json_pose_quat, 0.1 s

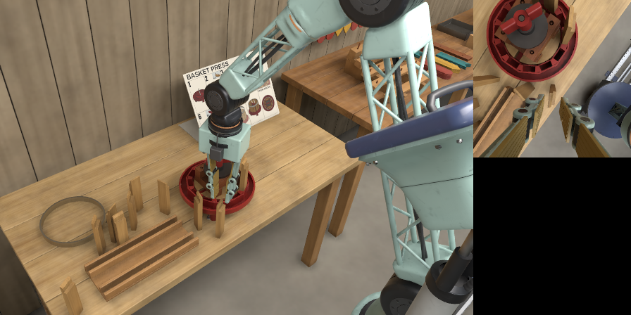R 610 84 195, 0 0 -100, -89 -45 0, 32. Base. Camera -66 687 1096, 55 -53 -64, -66 -75 6
{"arm": {"position": [0.610, 0.084, 0.195], "rotation": [0.001, 0.852, -0.524, 0.000], "gripper": 0.032}, "base": [0.000, 0.000, 0.000]}

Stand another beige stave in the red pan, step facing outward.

{"arm": {"position": [0.609, 0.084, 0.174], "rotation": [0.000, 0.851, -0.524, 0.000]}}
